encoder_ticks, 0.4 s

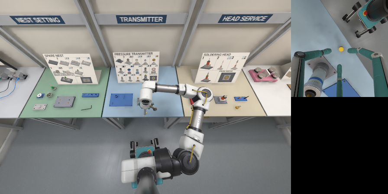R joints 101 36 -88 115 -87 91 150, 430 -44 914, 4 1 -100, -32 95 0, 55, tips 0 -34 200, 30 17 200, -29 17 199. Torso joints 274. Base. Camera 130 -14 1778, 44 -5 -90, -11 -99 0
3194,2453,1043,3352,1060,3087,3759,55,0,-34,200,30,17,200,-29,17,199,274,0,0,2048

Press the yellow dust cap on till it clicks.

3176,2449,1029,3350,1061,3084,3761,55,0,-34,199,30,17,200,-29,16,200,274,0,0,2048
